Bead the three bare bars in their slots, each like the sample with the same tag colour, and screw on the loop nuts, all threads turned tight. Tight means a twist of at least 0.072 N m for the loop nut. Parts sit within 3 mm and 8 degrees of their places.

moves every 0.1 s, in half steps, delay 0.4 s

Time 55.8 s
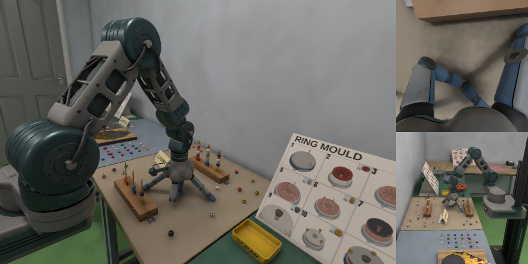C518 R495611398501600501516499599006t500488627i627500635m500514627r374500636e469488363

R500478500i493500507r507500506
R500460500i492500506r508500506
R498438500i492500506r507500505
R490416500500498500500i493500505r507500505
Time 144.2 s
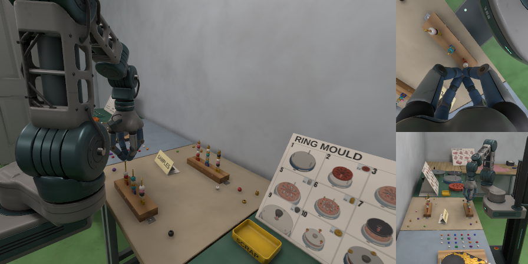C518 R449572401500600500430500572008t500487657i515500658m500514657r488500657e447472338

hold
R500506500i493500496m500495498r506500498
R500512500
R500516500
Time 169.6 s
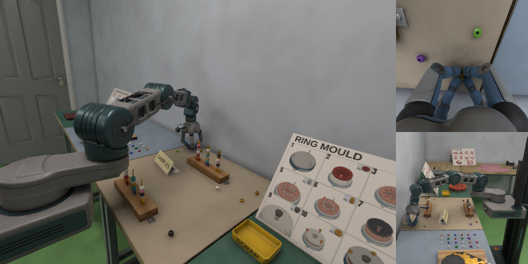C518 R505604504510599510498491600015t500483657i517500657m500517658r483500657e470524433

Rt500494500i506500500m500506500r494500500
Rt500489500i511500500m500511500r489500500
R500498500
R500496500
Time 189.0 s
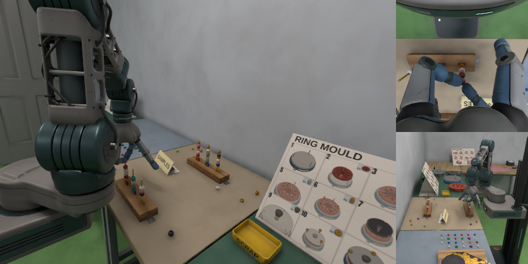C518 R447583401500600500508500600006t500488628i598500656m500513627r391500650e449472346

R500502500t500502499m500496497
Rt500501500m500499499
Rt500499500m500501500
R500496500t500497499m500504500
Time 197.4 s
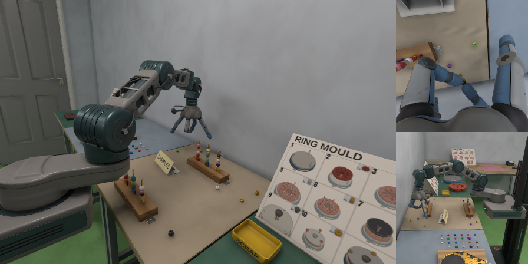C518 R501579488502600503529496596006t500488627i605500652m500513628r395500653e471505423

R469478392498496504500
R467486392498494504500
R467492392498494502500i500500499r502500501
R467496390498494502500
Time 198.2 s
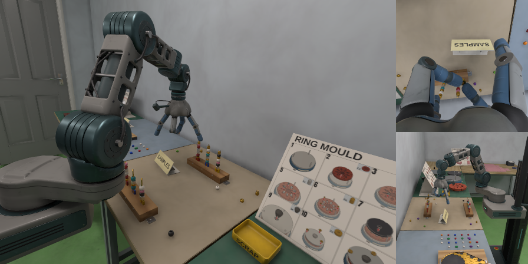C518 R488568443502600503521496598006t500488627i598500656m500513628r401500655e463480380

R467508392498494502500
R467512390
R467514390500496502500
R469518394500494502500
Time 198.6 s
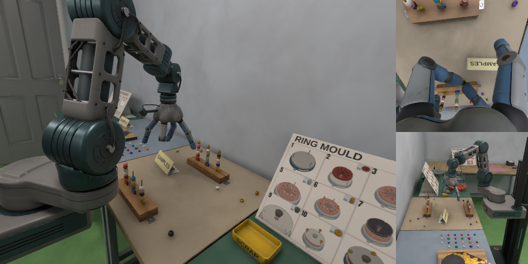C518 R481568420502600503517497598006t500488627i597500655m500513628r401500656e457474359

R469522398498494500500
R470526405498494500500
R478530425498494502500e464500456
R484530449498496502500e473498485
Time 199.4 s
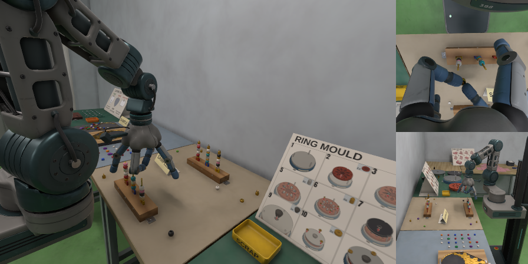C518 R468577379501600503509497600006t500488627i597500655m500513628r402500656e441472323

hold
hold
hold
hold
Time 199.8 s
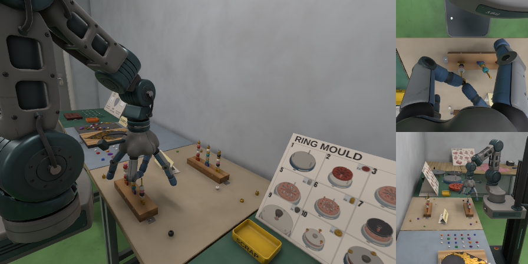C518 R468580377501600503508497600006t500488627i597500655m500513628r402500656e440472324

R500504500
R502510500
R502514500
R500516500
R498520500e499502514
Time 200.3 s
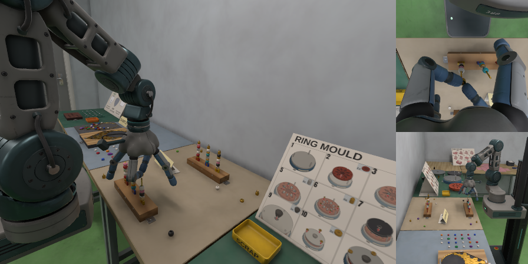C518 R468580377501600503508497600006t500488627i597500655m500513628r402500656e440472324

R498526500e499504518
R500524500e503504518
R500520502e503504514
R500512502
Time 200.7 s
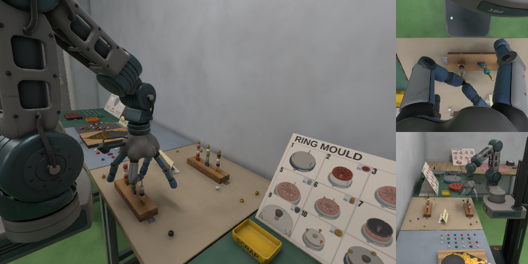C518 R468582377501600503508497600006t500488627i597500655m500513628r402500656e441472326

hold
hold
R498502500t500502499m500497497r501500500
Rt500501500m500499499
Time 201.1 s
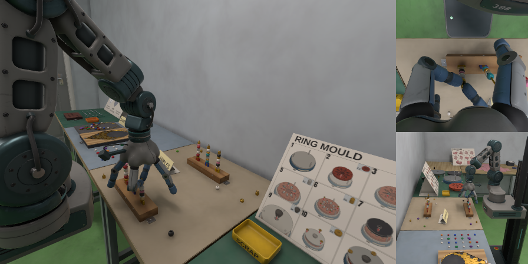C518 R468587377500600502508498600006t500488627i597500655m500513627r402500656e441473329

Rt500499500m500501500r499500500
R500496500t500497500m500504500r499500500
R500476500t500494499m500506500
R502458500t500492500i512500494m500508500r488500493
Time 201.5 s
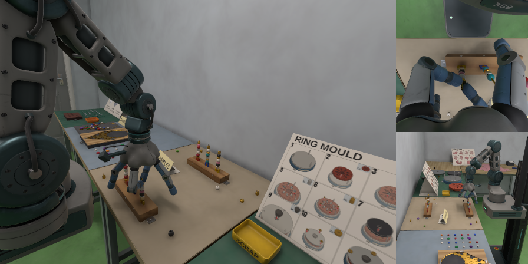C518 R468588377501600503508497600006t500488628i597500655m500513627r402500656e441473330

R510458502500498500500i515500492r485500491
R526472505500496500500i519500489r485500491
R553488513498494500500i514500490m500501500r487500491
R577502516498492500500i512500490r490500492
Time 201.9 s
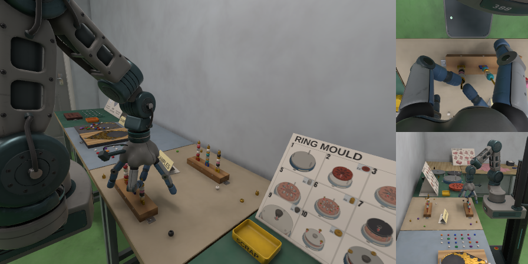C518 R468586377501600503508497600012t500485628i597500655m500516627r401500656e440473328

R597510521498492500500i508500493r493500494
R607514521500492500500r494500495
R609518521500492498500
R611520521500492498500i502500499
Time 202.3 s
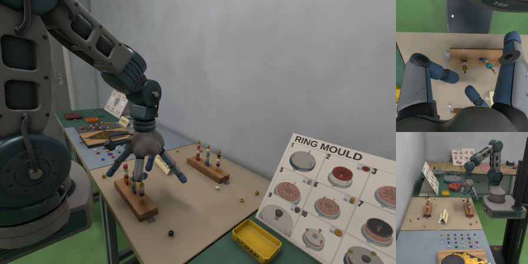C518 R474580378501600503505497600023t500479628i615500645m500521627r385500646e441473327

R611520521498492498500
R611522523498492498500r499500499
R609524523500492496500e572544539
R607526521500492496500
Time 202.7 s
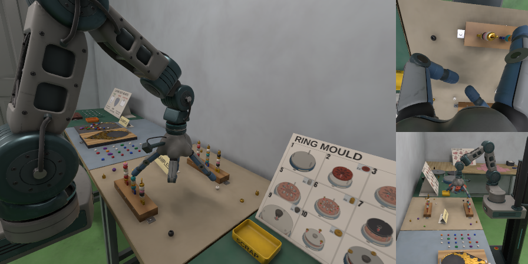C518 R495582382499600502498498600023t500479628i623500639m500521627r378500640e455476338

R607528519500492498500
R607532523500492498500
R605536523500494498500
R595536520500494496500
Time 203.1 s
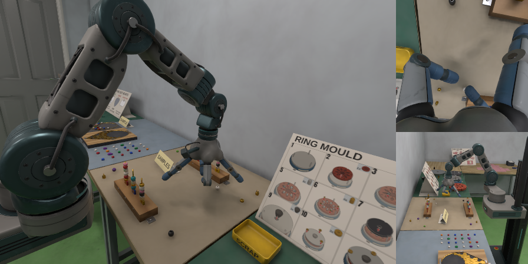C518 R519587387499600501492499600023t500479628i624500638m500521627r376500639e471483348

R573536515500492496500
R548534510500492498500
R524526505
R508518502
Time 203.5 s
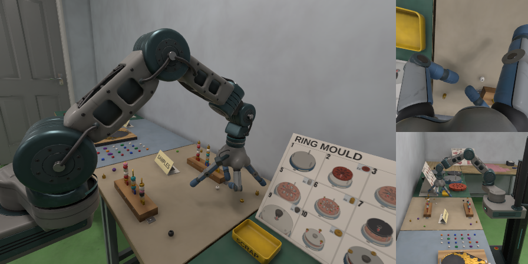C518 R544595392499600501486499599023t500479628i624500638m500521627r376500638e492498359

R502508502500500496500
hold
hold
hold
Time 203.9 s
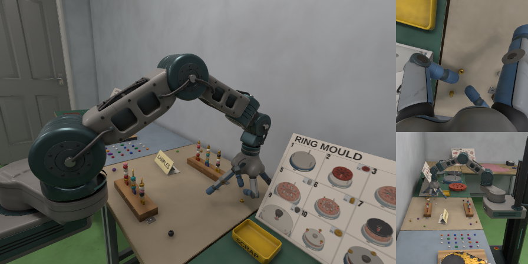C518 R552601394499600500482499598023t500479628i624500638m500521627r376500638e497503362

hold
R500520500
R500540502
R500548502
R500540500498500500500
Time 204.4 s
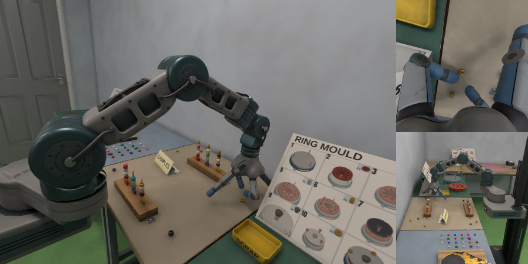C518 R553602394500600501481500598023t500479628i624500638m500521627r376500638e497503362

R500526498
R500514500500500500500i501500499
hold
R498512500i499500501
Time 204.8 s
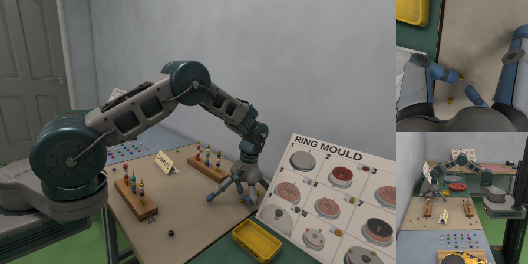C518 R553608394500600500481500598023t500479628i624500638m500521627r376500638e498506363

Ri498500502
Ri497500503
Rt500505500i495500504m500495500
Ri496500504
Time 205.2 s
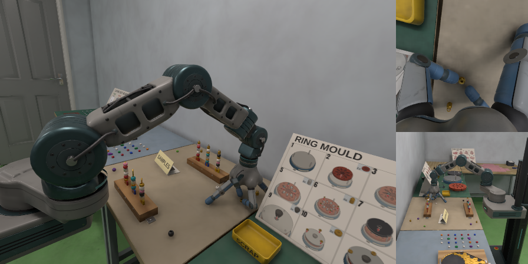C518 R553611394501600500481500598023t500479628i628500635m500521627r374500636e499508364

Rt500505500m500495500
Rt500505500m500495500
Rt500505500m500495500
Rt500505500m500495500
Rt500505500m500495500
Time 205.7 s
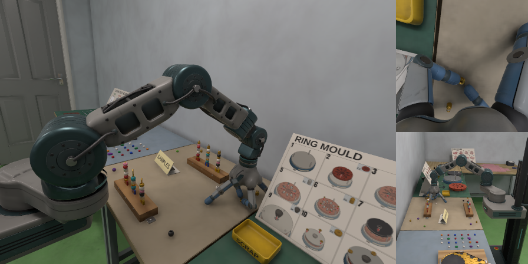C518 R553611394501600500481500598015t500483628i628500634m500517627r374500636e499508364

Rt500501499m500499499
Rt500502497i494500506m500497496r504500504
Rt500503496m500495495r507500507
Rt500503497
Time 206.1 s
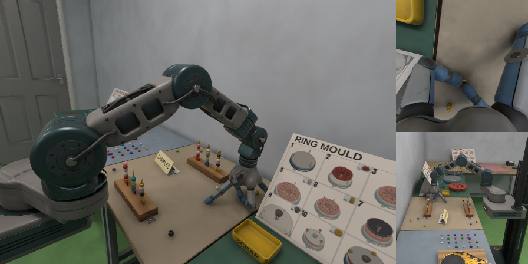C518 R553611394501600500481500598007t500488628i628500634m500513628r374500636e499508364

Ri493500507
hold
hold
R500504498e498506496
R498496498e498504496
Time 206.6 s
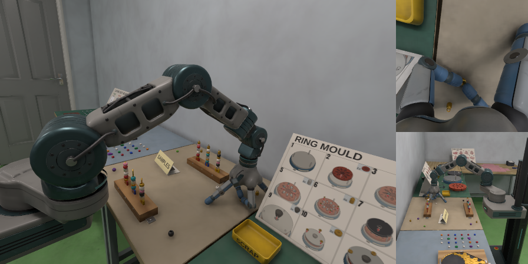C518 R553611394501600500481500598007t500488628i627500635m500514628r374500637e499508364

R498490498
R498484500i493500507r507500506
R500470500i492500506r508500506
R496458500i492500506r507500506
R476454501500504500500i493500505r507500505
R452458504500506502500i493500505r507500505
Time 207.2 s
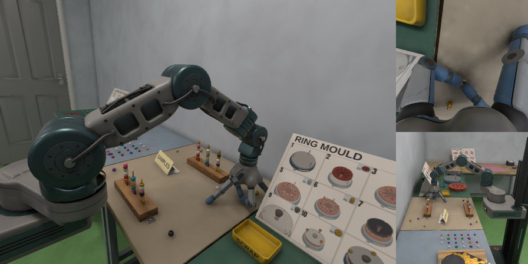C518 R553609394500600500481500598007t500488628i623500639m500514628r378500640e498508363

R429460511500506502500i493500505r507500505
R413464518500506500500i493500505r507500504
R403466525500506500500i493500504r504500503
R401468529500506502500i494500503r501500501
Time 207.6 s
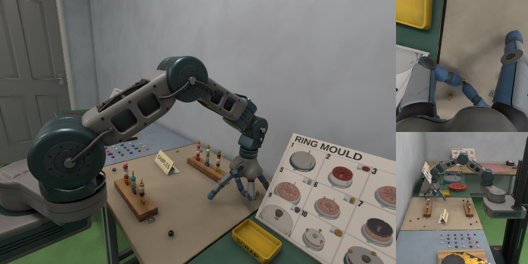C518 R551602394500600500483500598007t500488628i614500646m500514628r387500647e495503362

R402472531500506502500m500494495r502500501
R403474529500506502500i495500502r498500499e444470493
R399474521498506502500i495500502e442472489
R397474511498508502500t500503498r499500499e443472483
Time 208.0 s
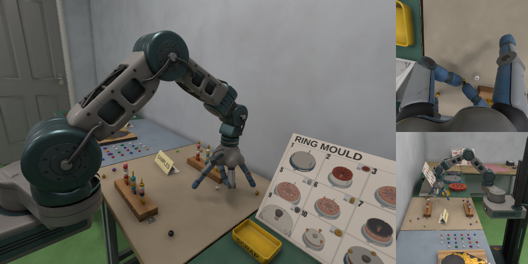C518 R533594397501600500487500599007t500488628i606500652m500514628r394500652e483492360

R396476497500508502500r499500499e441470469
R397476483500506502500
R399478471500506502500i499500501r502500501
R404480465500506504500r504500502
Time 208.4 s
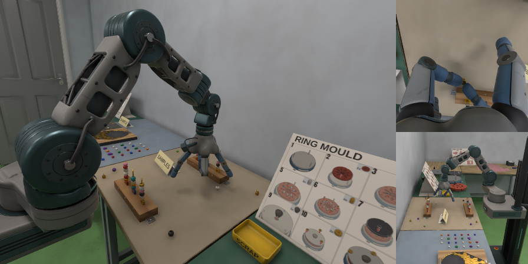C518 R509587403501600500493500600007t500488628i599500655m500514628r393500651e467483357

R404480459500506504500
R404482457500506502500r504500502
R406484462500506502500r504500502
R411488470498506502500
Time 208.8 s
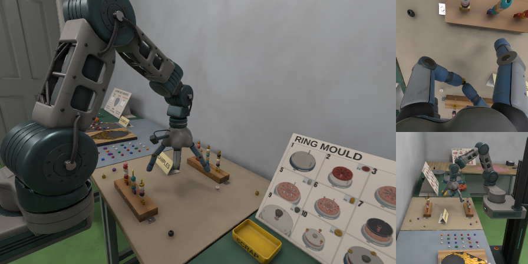C518 R490583400501600500497500600007t500488628i598500655m500513628r393500651e457478350

R429494481498506502500r504500502
R446498489500506502500e481498483
R468502496500504504500e486500495
R486506499500504502500
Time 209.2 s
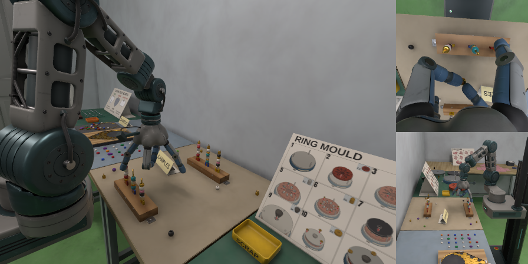C518 R468579391501600501503499600007t500488628i597500656m500513628r398500654e445473334

R498506502
R500502500500500502500
hold
hold
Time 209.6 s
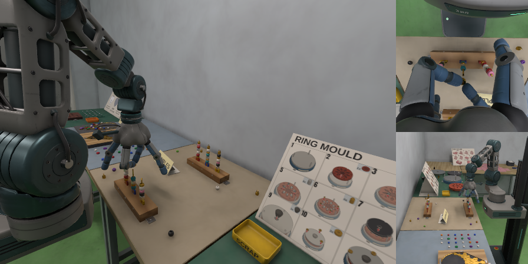C518 R458578389501600500507500600007t500488628i597500656m500513628r401500655e442472332

hold
R502508500
R502514500
R502516500
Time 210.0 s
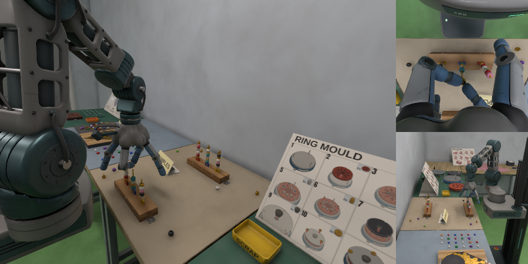C518 R458579389500600500507500600007t500488628i597500656m500513628r401500656e442473332

R500516500
R500520500
R500524500
R500524500
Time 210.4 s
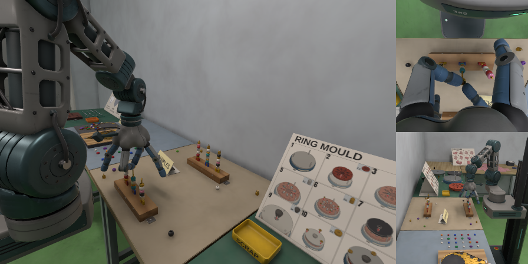C518 R458581389500600500507500600007t500488628i597500656m500513628r401500656e442473333

R500520500
R500512500
hold
hold
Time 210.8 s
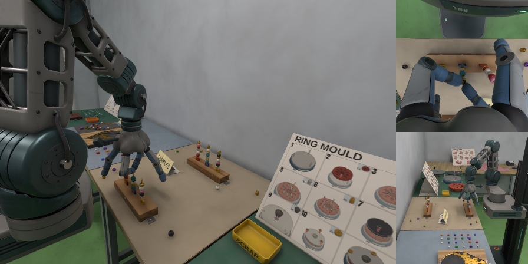C518 R458585389500600500507500600006t500488628i597500656m500513627r401500656e443473336

hold
R500502500t500502498m500496497r501500500
Rt500501499m500499499
Rt500499500m500501500r499500500
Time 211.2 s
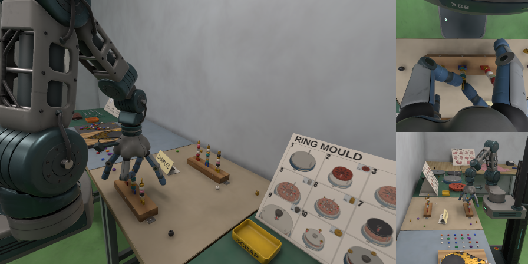C518 R458588389500600500507500600006t500488628i597500656m500513627r401500656e444474338

R500496500t500496500m500504500r499500500
R500484500t500494500m500506500
R500472502t500492500i513500493m500508500r488500493
R500468500i515500491r482500488
R500472500i515500491m500503500r482500488
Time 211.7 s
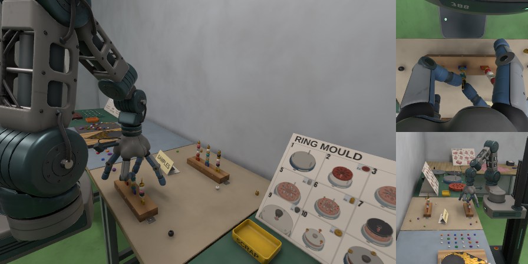C518 R458588389500600500507500600006t500488628i597500656m500513627r402500656e444474338

R500480500i514500490r486500490
R500488500i512500491r491500493
Ri510500492r494500495
Rr496500497
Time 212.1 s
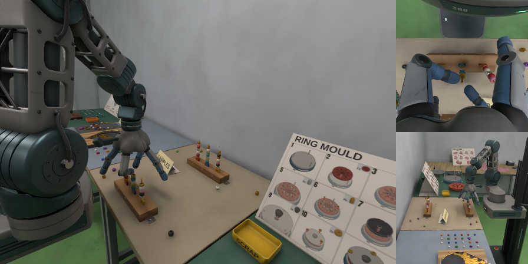C518 R458583389500600500507500600021t500480628i606500652m500520627r393500651e443473334

Ri503500497
hold
Rm500501501
Rt500493510i497500503m500507511r504500503
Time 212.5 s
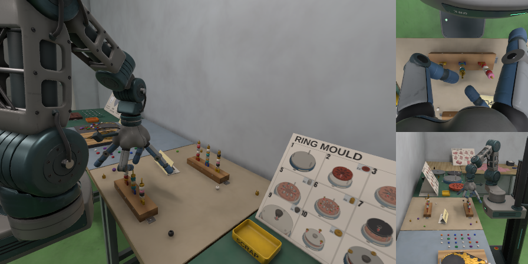C518 R458580389500600500507500600023t500479628i622500640m500521627r378500640e443473333

Rt500473525i487500510m500529527r513500510
Rt500450530i477500516m500555531r523500516
Rt500441519i474500516m500564519r526500515
Rt500453505i480500511r520500511
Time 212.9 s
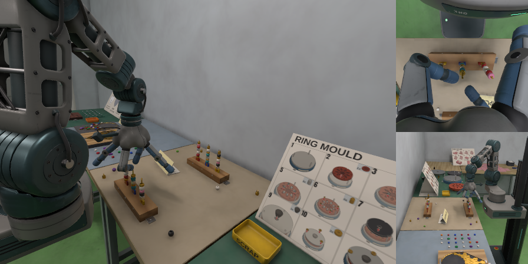C518 R458580389500600500507500600024t500479628i623500638m500521628r376500638e443473333

Rt500475498m500526497r511500505
Ri495500502m500510498
Rt500498499
R500496502t500505500i493500500m500494500r507500501
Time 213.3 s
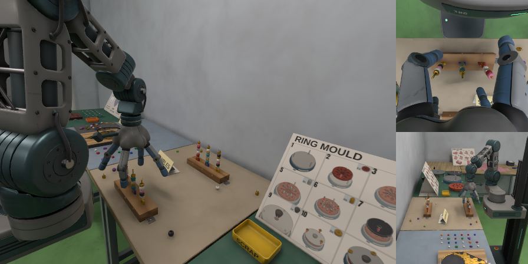C518 R458580389500600500507500600135t500423660i601500654m500577660r399500654e443473333

R508480502500498498500t500512500i488500500m500488500r513500500
R518464505500496498500t500512500i489500500r512500500
R539464512500492500500t500511499i489500499m500489499r510500499
R559474517498490500500t500511500i489500500m500489500r511500500
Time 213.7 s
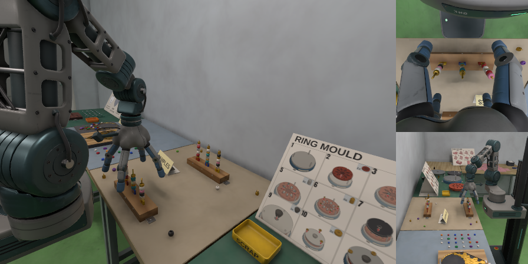C518 R458580389500600500507500600160t500407658i593500658m500593658r406500657e443473333

R571488521498488500500t500511500i489500500m500489500r511500500
R575500522500486500500t500512500i488500500m500488500r512500500
R575508522500484500500t500511500i489500500m500489500r511500500
R575512522500484498500t500511500i489500500m500489500r511500500
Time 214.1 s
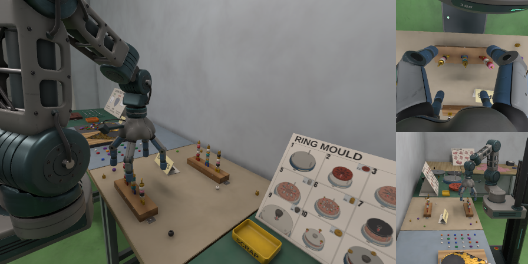C518 R464574391500600500503500600138t500422658i579500658m500579658r420500658e443472331

R575516522500486498500t500512500i489500500m500488500r512500500
R573520521500486498500t500512500i489500500m500488500r512500500
R573522521500484498500t500512500i488500500m500488500r512500500
R571522521500484498500t500512500i488500500m500488500r512500500
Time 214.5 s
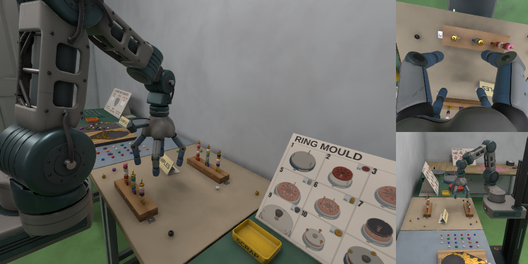C518 R480574395499600500492500600110t500436658i566500658m500566658r434500658e449473339

R571524519502486498500t500512500i488500500m500488500r512500500e543530532
R571528519502486498500t500513500i488500500m500488500r512500500e544530534
R569528517500486498500t500513500i487500500m500487500r513500500e546530536
R571530521500484498500t500513500i487500500m500487500r513500500
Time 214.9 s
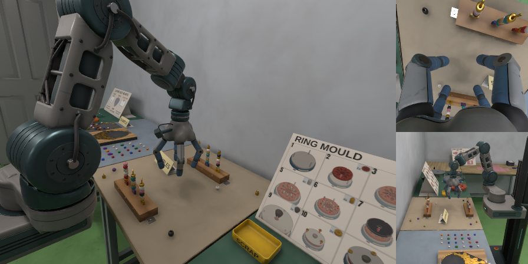C518 R495578400499600499480501598082t500451658i553500658m500552658r447500658e458476348

R569530519500486498500t500506500i487500500m500487500r513500500
R569532519502486498500t500505500i494500500m500494500r506500500
R567534521502486498500i494500500m500494500r506500500
R563536519500488498500t500504498i496500498m500496498r504500498
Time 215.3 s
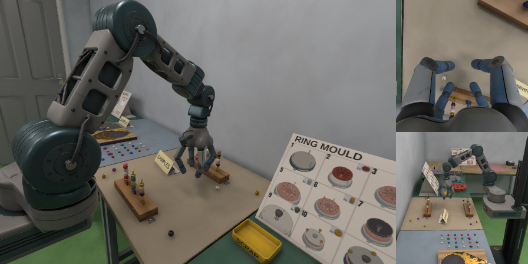C518 R511584404499600499470501595052t500467658i539500658m500538658r462500658e468483356

R553534515500492498500t500507497i489500496m500489496r511500496
R539530512500496498500t500499500i498500500m500499500r502500500
R520522507500498498500t500498501i500500501m500501501
R506514502
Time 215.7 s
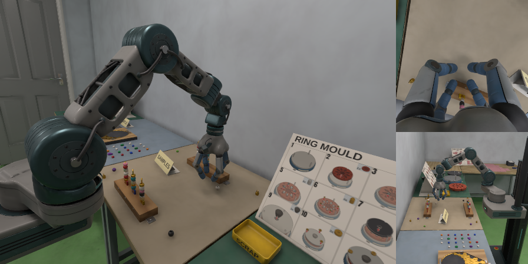C518 R527592409499600500459500591035t500474657i529500658m500528658r472500658e481492365

R500506500
hold
hold
R498514500t500498500i502500500m500502500r498500500
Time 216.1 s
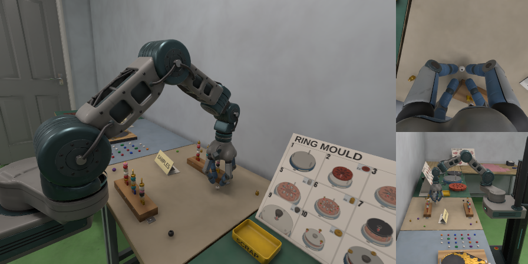C518 R532597410500600499457501590032t500474657i526500657m500525657r475500657e486496369

R498528498
R500532498
R500528498
R500518500502500500500
